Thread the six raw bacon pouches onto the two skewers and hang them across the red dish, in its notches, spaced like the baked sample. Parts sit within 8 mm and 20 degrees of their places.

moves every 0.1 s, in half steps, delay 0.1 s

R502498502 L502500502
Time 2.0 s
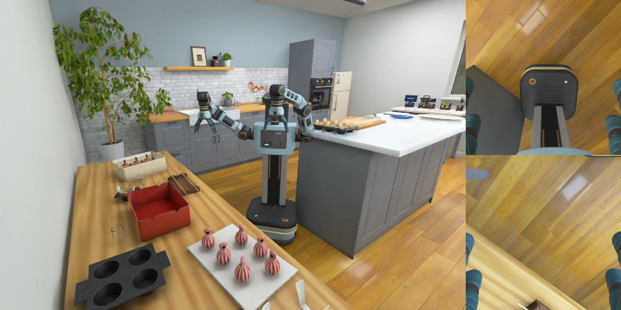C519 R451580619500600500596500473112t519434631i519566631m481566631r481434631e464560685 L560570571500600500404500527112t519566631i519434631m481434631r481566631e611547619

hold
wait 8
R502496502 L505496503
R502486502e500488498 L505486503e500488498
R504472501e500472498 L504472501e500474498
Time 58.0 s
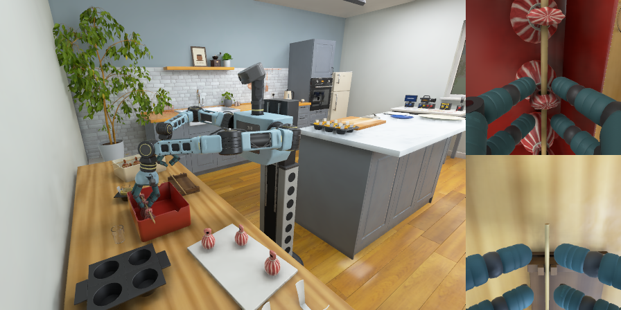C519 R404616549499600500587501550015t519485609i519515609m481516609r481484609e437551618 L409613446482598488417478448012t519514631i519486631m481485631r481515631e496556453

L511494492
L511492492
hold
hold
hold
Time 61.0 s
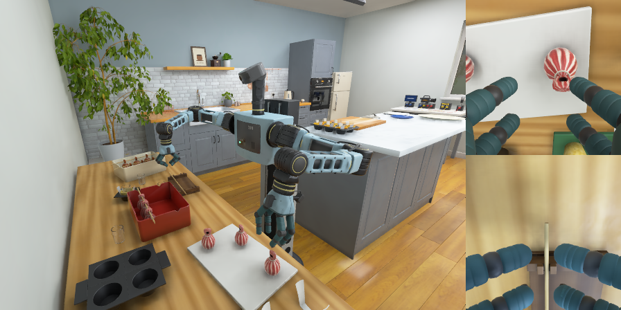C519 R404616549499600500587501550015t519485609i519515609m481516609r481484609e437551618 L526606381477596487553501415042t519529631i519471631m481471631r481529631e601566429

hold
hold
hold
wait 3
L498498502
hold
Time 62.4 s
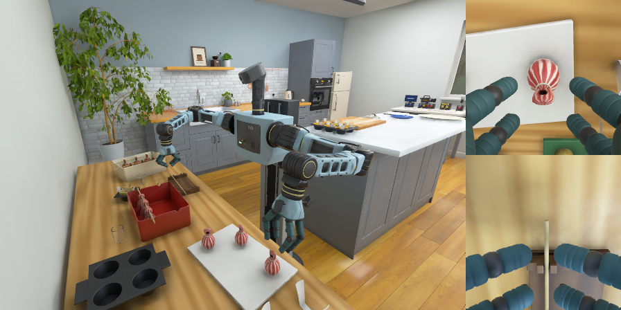C519 R405617548499600500587500549015t519485609i519515609m481516609r481484609e436551617 L530607379478597487553500415042t519529631i519471631m481471631r481529631e604567431

R526552471
R517552481
R511544492 L500498502
R504534497
R502520502
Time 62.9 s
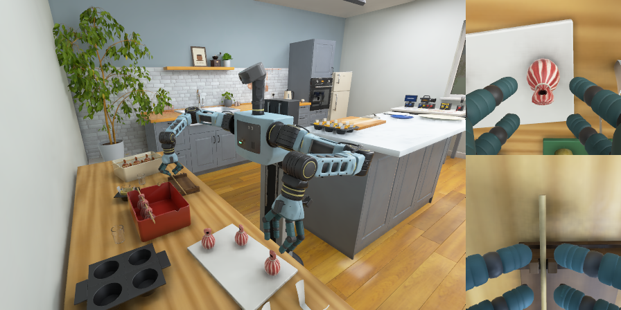C519 R409628542500600500587500550015t519485609i519515609m481516609r481484609e433553612 L530607379478597487553500415042t519529631i519471631m481471631r481529631e604567431

hold
hold
Rt500505500i500495500m500495500r500505500
hold
Rt500505500i500495500m500495500r500505500
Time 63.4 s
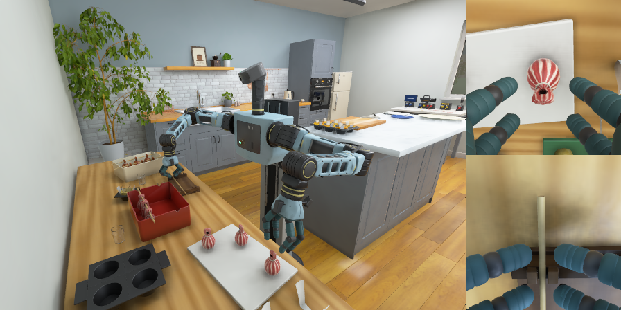C519 R409630542500600500587500550010t519487609i519513609m481514609r481486609e433554612 L530607379478597487553500415042t519529631i519471631m481471631r481529631e603567431

Rt500505500i500495500m500495500r500505500
Rt500505500i500495500m500495500r500505500
Rt500505500i500495500m500495500r500505500
Rt500501498i500498498m500498498r500502498
Rt500502498i500497497m500497497r500503497
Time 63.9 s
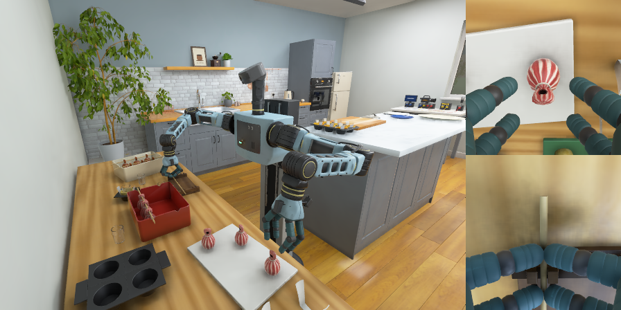C519 R409630542500600500587500550000t519493610i519508610m481508610r481492609e433554612 L530607379478597487553500415042t519529631i519471631m481471631r481529631e603567431

Rt500501498
Rt500502499i500496498m500496498r500503498
Rt500502499r500503499
Rt500503499
Ri500496498m500496498r500504498
Rt500504498i500495497m500495497r500505497
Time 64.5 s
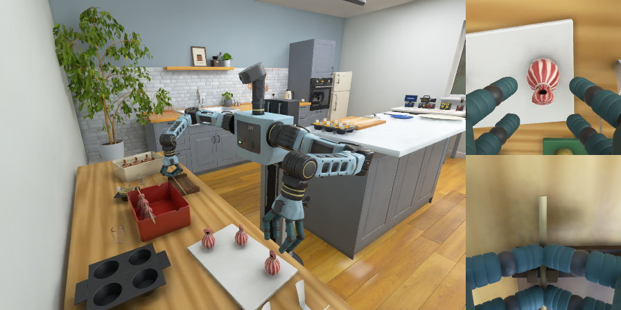C519 R409630542500600500587500550000t519494609i519506608m481506608r481494608e433553612 L530607379478597487553500415042t519529631i519471631m481471631r481529631e603567431

R500500502i500494496
R500496502t500504497m500494496r500506496
R500494502i500493495
R500488502t500505496i500492494m500493494r500507495
R502482502
R502476502i500491493m500491493r500508494
R500470500t500506495
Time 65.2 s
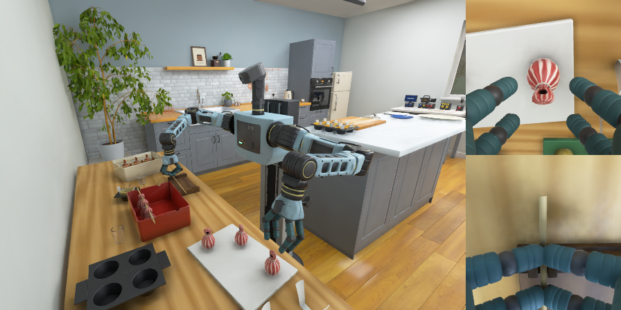C519 R409627542500600500587500550000t519494609i519506608m481506608r481494608e433553612 L530607379478597487553500415042t519529631i519471631m481471631r481529631e603567431

R500472502i500490492m500490493r500509493
R500480502
Rt500507494i500489491m500489491r500510492
hold
Rt500508493i500488490m500488490r500511490
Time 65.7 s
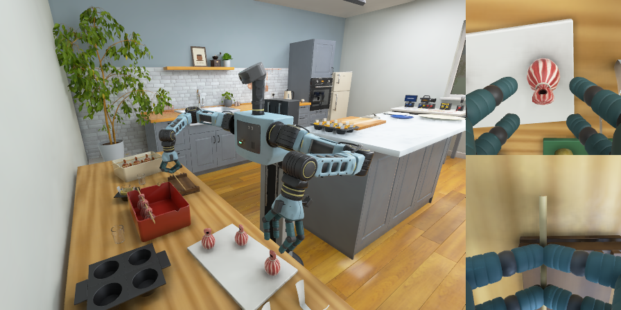C519 R409624542500600500587500550000t519494609i519506608m481506609r481494608e433552613 L530607379478597487553500415042t519529631i519471631m481471631r481529631e603567431

hold
Rt500509493i500487489m500487489r500512490
Rt500509492r500513489
R500500502
R501500504
hold
R501500504
hold
R500500502
hold
R500496502 L500500502
R500480502 L498510500500498500500
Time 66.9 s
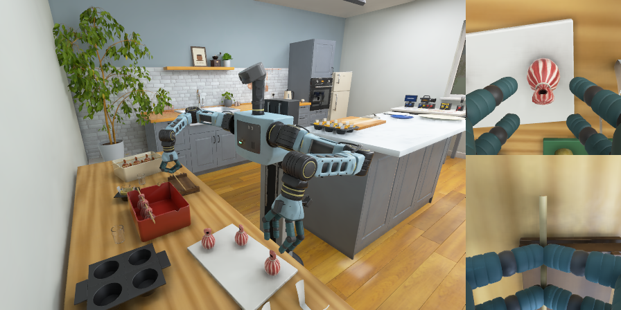C519 R409624542500600500587500550000t519494609i519506608m481506609r481494608e433552613 L530607379478597487553500415042t519529631i519471631m481471631r481529631e603567431

R504458497 L496520499500496500500
R514430485500498500500 L493532497500494500500
R529414469500494500500e497466482 L491540497498494500500
R552422438500490500500 L489544496498494500500
R572446413500488498500 L489546496498494500500
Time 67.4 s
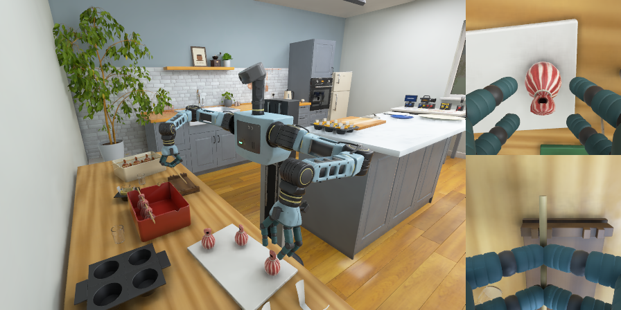C519 R412613539500600500586500551000t519494609i519506608m481506609r481494608e434550613 L529613378478597486556500417042t519529631i519471631m481471631r481529631e603567430

R587472394500486498500 L491546493
R594488385500484498500 L491546493
R598498384498484498500e479472386 L493542495500498500500
R600500384498484498500e486474381 L493536497t500494500i500505500m500505500r500494500
R600500384496484499500e495478375 L496526499
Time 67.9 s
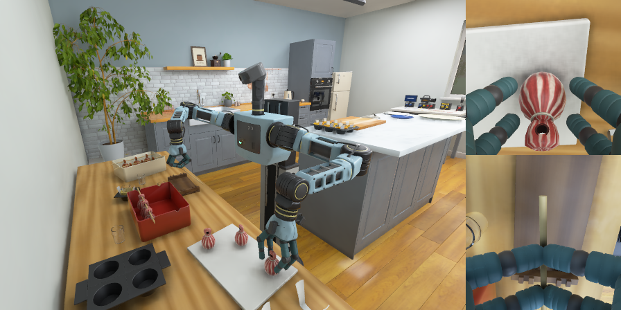C519 R432607514500600500579500561000t519494609i519506608m481506609r481494608e428541590 L526624377479597485558500419040t519528631i519471631m481471631r481529631e601566428

R598502384498484498500 L496518501t500494500i500505500m500505500r500494500
R598504384498484498500 Lt500494500i500506500m500505500r500494500
R596510386498484498500 Lt500494500i500506500m500505500r500494500
R586534398496486499500 L500500502t500499500i500501500m500501500r500499500
R571558417496490499500 Lt500496498i500506498m500506498r500494498
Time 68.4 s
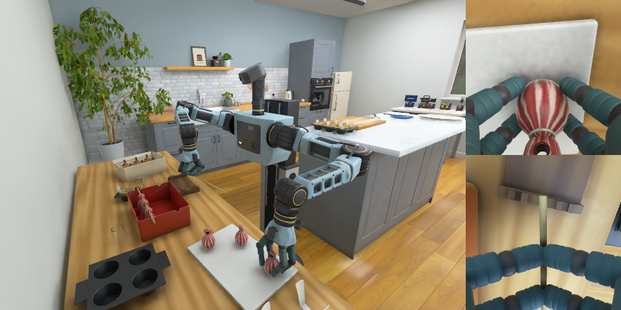C519 R450608492500600501573499569000t519494609i519506608m481506609r481494608e430539568 L526626376479597485558500419027t519521632i519477632m481476632r481522632e600566428

R546572448 Lt500493497i500511496m500511496r500489496
R526568471 Lt500491497i500514495m500515495r500486495
R510548490498498498500
Lm500513496
Li500511497
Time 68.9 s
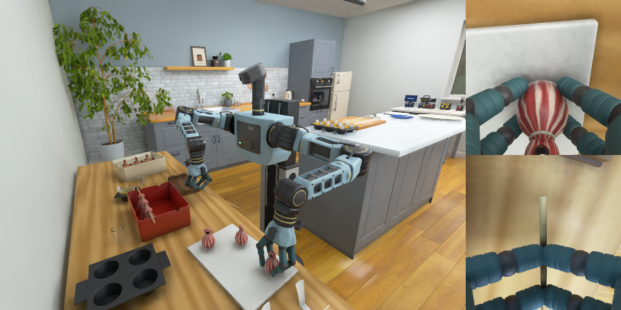C519 R458621483501600500570499571000t519494609i519506608m481506609r481494608e433545553 L526626376479597485558500419022t519518630i519480630m481478630r481520631e600566428

R500502502498500500500 Lt499494498
hold
hold
L500476502
L501450504500502500500
L500414510500514500500
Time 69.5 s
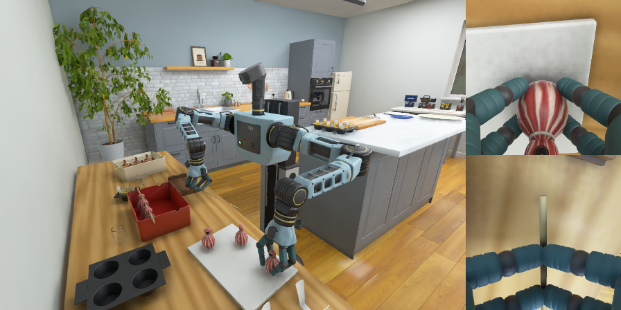C519 R458621483501600499570500571000t519494609i519506608m481506609r481494608e433546553 L526623376479597485558500419022t519518630i519480630m481478630r481520631e601566428

L498392525500532500500
L492396562500556500500e510508509
L489416603500578500500e517516515
L485450637500594500500e522520521
L483474653500600500500e517520519
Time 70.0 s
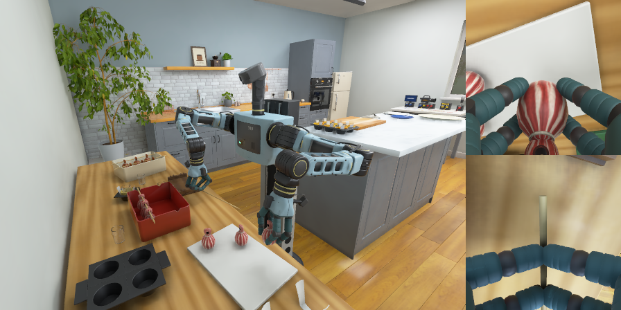C519 R458621483501600499570500571000t519494608i519506608m481506609r481494608e433546553 L524605390475596494522499402022t519518630i519480630m481478630r481520631e603568431

L481492662502602500500
L481500663502602500500
L481514662502602500500
Ri500486488m500486488 L483532653502600500500
L488564620502582500500e493500495
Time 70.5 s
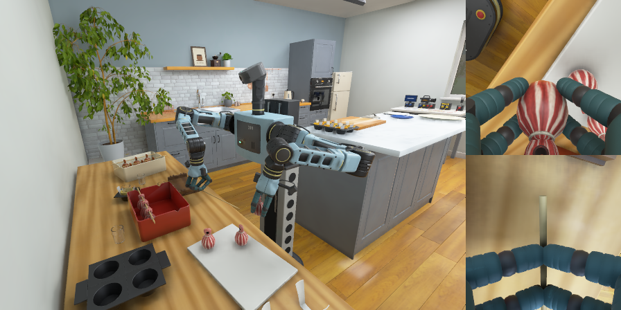C519 R458621483501600499570500571000t519494609i519506608m481506609r481494608e433545553 L520606423477597511452499412022t519518630i519480630m481478630r481520631e605569433

L491590581504560499500
L497594543502534500500
L499580520
L502552510500506500500
hold
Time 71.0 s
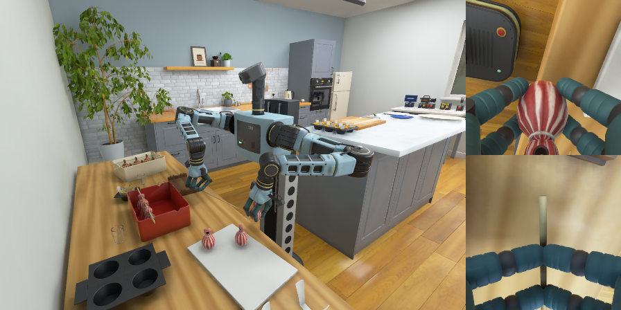C519 R458621483501600499570500571000t519494609i519506608m481506609r481494608e433545553 L519622433482597518430500428022t519518630i519480630m481478630r481520631e605569432

hold
hold
hold
L489504498500504500500
L477510494500508500500
L462516490502510498500
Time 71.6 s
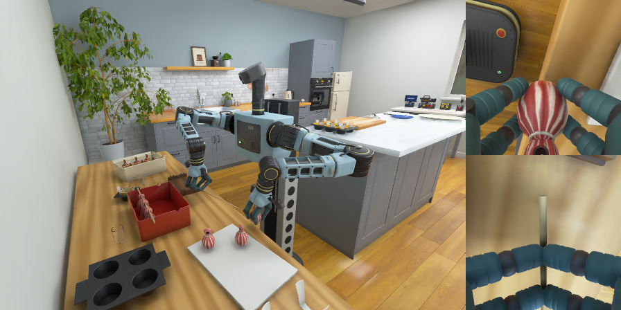C519 R458621483501600499570500571000t519494609i519506608m481506609r481494608e433545553 L518624433482597518430500429022t519518630i519480630m481478630r481520631e604568432

L456516491502510498500
L459514497
L467508508500504500500
L472502517
L474498525
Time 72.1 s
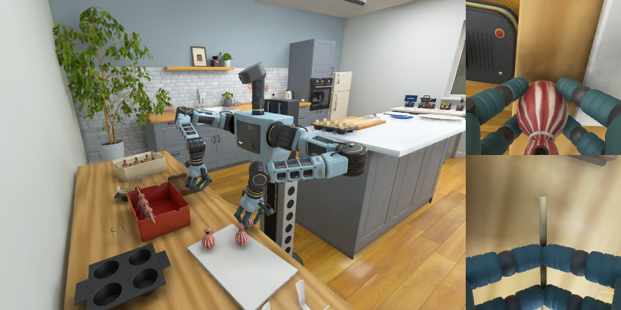C519 R457621483501600499570500571000t519494609i519506608m481506609r481494608e433545553 L510628431484597520426502433022t519518630i519480630m481478630r481520631e595563424

L472498529
L469498532
L466498536
L460498541
L454500550
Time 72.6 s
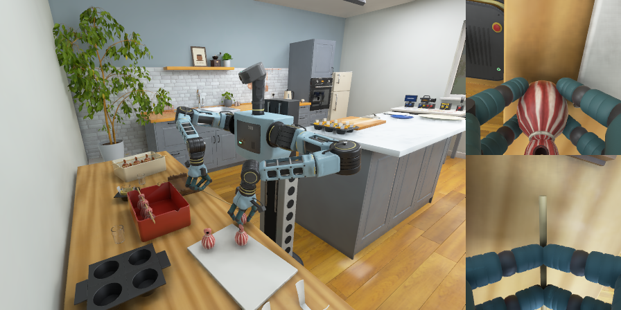C519 R458621483501600499570500571000t519494609i519506608m481506609r481494608e433545553 L503628438484597520425502433022t519518630i519480630m481478630r481520631e586560419

L443500558
L433500570e400464474
L422498580500500502500
L417498587503500506500
L414498590508500509500
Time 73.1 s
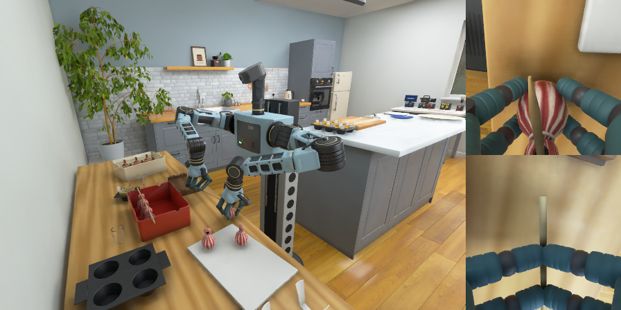C519 R458621483501600499570500571000t519494609i519506608m481506609r481494608e433545553 L490628451484597520425501433022t519518630i519480630m481478630r481520631e565553414

R501500504 L412500592512500512500
L412500590515500514500e394492510
R500502502 L417500585515500516500
R500502502498500498500 L426500578513500514500
R500502502 L443500560510500510500
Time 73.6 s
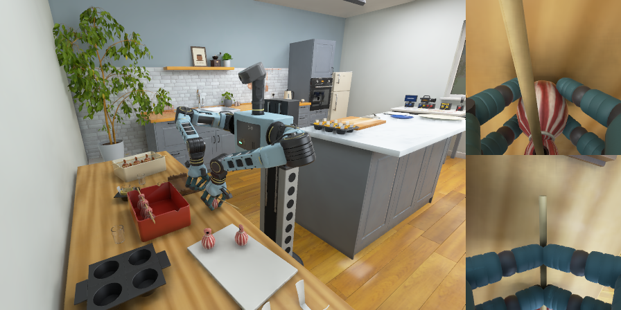C519 R457621483501600499570500571000t519494609i519506608m481506609r481494608e433545553 L473628467478594526425501434022t519518630i519480630m481478630r481520631e547551415

R502502502 L457500546505500507500t500496499i500508498m500510497r500491497
L476500526t500499499i500503499m500503499r500497499
Lt500501500i500499500m500499500r500501500
Lt500503500i500497500m500497500r500503500
Lt500505500i500495500m500495500r500505500
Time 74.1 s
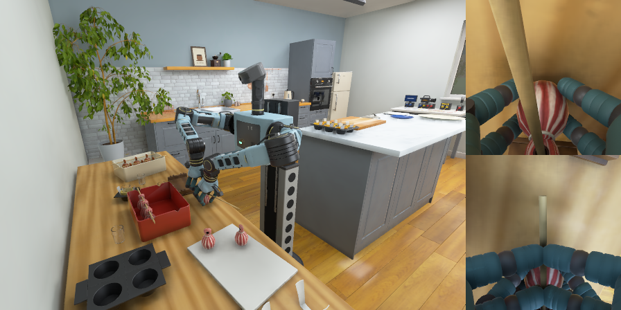C519 R458622483502600498570500571000t519494609i519506608m481506609r481494608e432546553 L464629476474592530425500434024t519520630i519479631m481477631r481521631e537552417

Lt500510500i500491500m500491500r500508500
Li500492500m500493500r500507500
Li500496500m500498500r500504500
Lt500501500
hold
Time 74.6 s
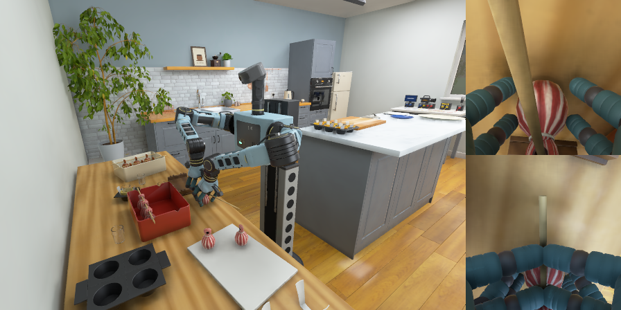C519 R458622483502600498570500571000t519494609i519506608m481506609r481494608e432546553 L464628476473592530425500434043t519530630i519470631m481470631r481529631e537552417

hold
L507476495
L514450487
R501500504 L521414480500502500500
L524392472498504498500
R500502502 L522390450495510497500
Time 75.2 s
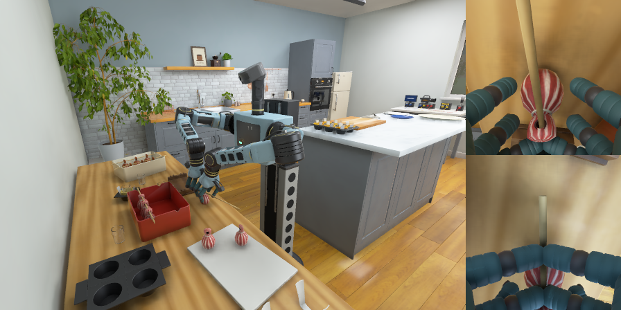C519 R458622483502600498570500571000t519494609i519506608m481506609r481494608e432546553 L466620473473592530425500434043t519529630i519470631m481470631r481529631e542550416

L517404424495516495500e554476495
L517436396493520493500e550488496
L517466373493522493500
R502496502 L519486361491524493500
L520496355491524493500
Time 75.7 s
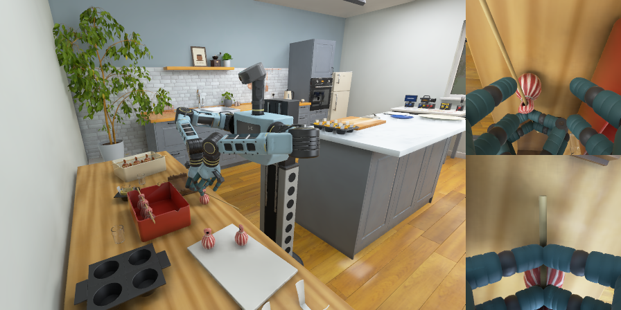C519 R457622483502600498570500571000t519494609i519506608m481506609r481494608e432546553 L470605454480594529418500443043t519529630i519470631m481470631r481529631e553546415

R501494504 L521498352491522493500
R501496504 L521498352489522494500
L521498352489522494500
R500498502 L522500354489520496500e490500500
L521502361491514497500
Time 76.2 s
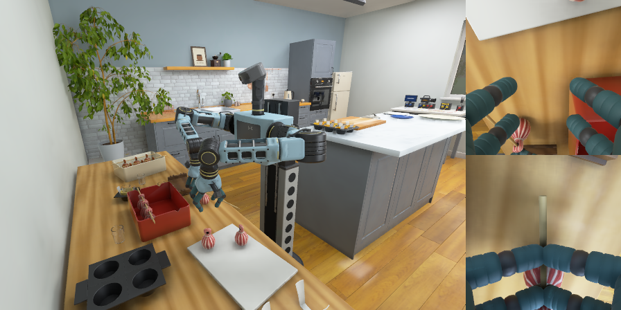C519 R458622483502600498570500571000t519494609i519506608m481506609r481494609e432546554 L475604423488596526410500457043t519529630i519470631m481470631r481529631e558549414

L519504371494508499500
L516510394496504499500
R501502504 L513516421
L508514454
L505508479
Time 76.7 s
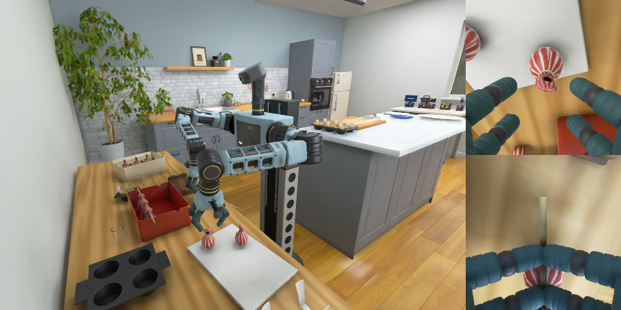C519 R458622483502600498570500571000t519494609i519506608m481506609r481494609e432546554 L478606400490596525407500462043t519529630i519470631m481470631r481529631e556550414

hold
hold
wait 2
L497514505500510500500
L493532509500522500500
L490550514500534500500
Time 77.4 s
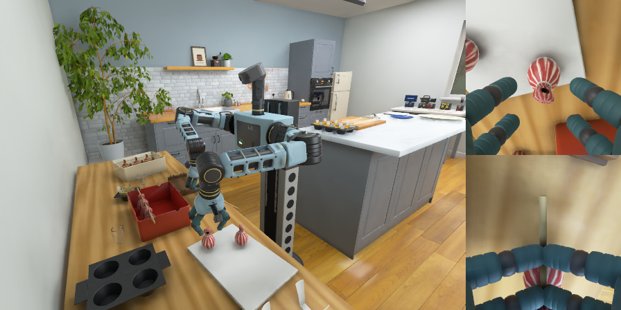C519 R458622483502600498570500571000t519494609i519506608m481506609r481494609e432546554 L478608398491597524406500465043t519529630i519470631m481470631r481529631e554551414

L489560516498540500500
L491566518498536500500
L495568519498528500500t500496500i500504500m500504500r500496500
L499558518
L501544516t500496500i500504500m500504500r500496500
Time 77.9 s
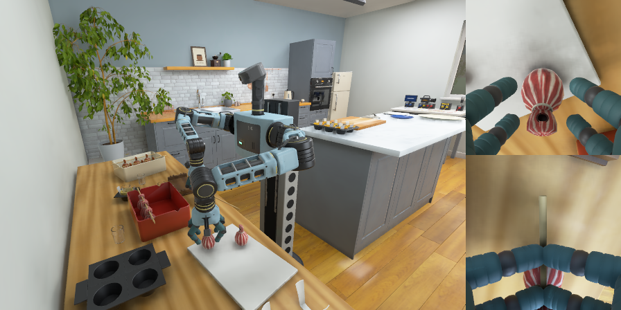C519 R457622483502600498570500571000t519494609i519506608m481506609r481494609e432546554 L476621401497597525401500488039t519527631i519472631m481472631r481528631e549556414

L500526510500502502500t500496500i500504500m500504500r500496500
Lt500496500i500504500m500504500r500496500
Lt500496500i500504500m500504500r500496500
Lt500496500i500504500m500499500r500496500
Lt500502500i500504500r500501500
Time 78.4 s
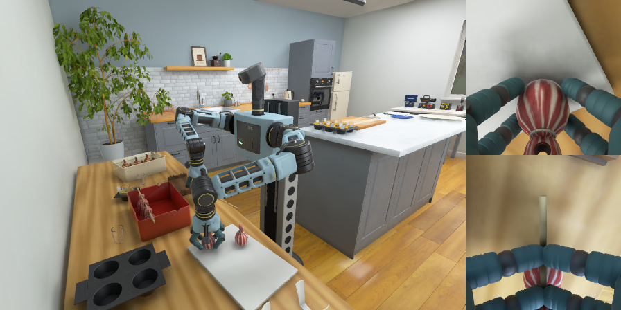C519 R458622483502600498570500571000t519494609i519506608m481506609r481494609e432546554 L476626402497597526401500490029t519522631i519477631m481476631r481523631e549557414

Lt500501500i500499500m500501500r500499500
L501488504t500497500i500504499m500507499r500495499
L501468504t500494499i500507498m500509498r500492498
L503438506500496500500t500496499i500506498m500507498e506474501
L510408509500490500500t500496499i500507498m500508498r500492498
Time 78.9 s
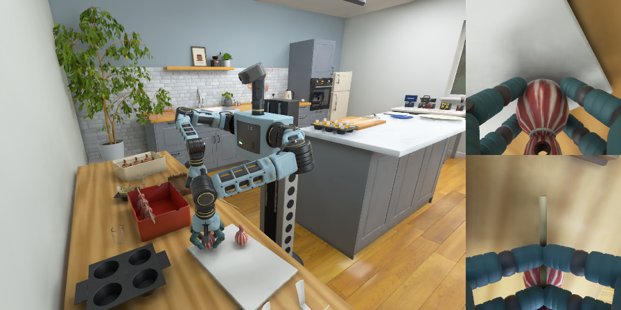C519 R458622483502600498570500571000t519494609i519506608m481506609r481494609e432546554 L476625402497597526401500490026t519521631i519479631m481477631r481522631e549557414

L530394523500480500500t500495499i500508498m500509498r500491498
L563402546500466498500t500494498i500509497m500510497r500490497
L593428567500456498500i500510497m500510497r500489497
R502498502 L614460584500452500500t499493498i500511497m500512497r500488497
L623482593502450500500r500489496
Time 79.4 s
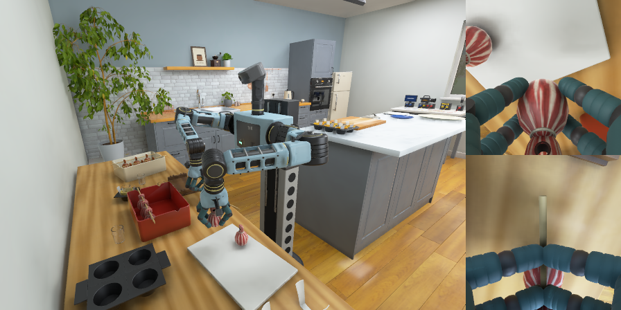C519 R457622483502600498570500571000t519494609i519506608m481506609r481494609e432546554 L484606408493597524404499473023t519520630i519480630m481478630r481521631e563551414

L628494596504450499500
L626508594504450497500
L621530589502450498500e632568571
L600558576502456498500
L568586555502466498500
